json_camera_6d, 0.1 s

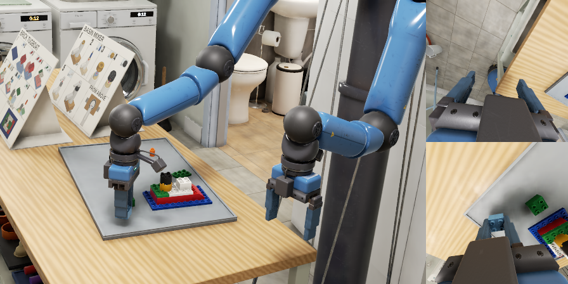R -212 158 1595, -7 93 37, 17 -36 92, 31. L 162 171 1412, -7 92 38, -70 -31 65, 94. Base. Camera 808, 7 -92 -38
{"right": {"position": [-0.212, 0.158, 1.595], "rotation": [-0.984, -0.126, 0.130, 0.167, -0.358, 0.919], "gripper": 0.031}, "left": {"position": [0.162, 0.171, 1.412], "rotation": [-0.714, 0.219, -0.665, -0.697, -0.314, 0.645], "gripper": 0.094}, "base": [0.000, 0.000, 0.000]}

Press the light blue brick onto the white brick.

{"right": {"position": [-0.202, 0.125, 1.589], "rotation": [-0.988, -0.114, 0.107, 0.142, -0.366, 0.920], "gripper": 0.020}, "left": {"position": [0.163, 0.171, 1.412], "rotation": [-0.714, 0.219, -0.665, -0.697, -0.314, 0.645], "gripper": 0.094}, "base": [0.000, 0.000, 0.000]}
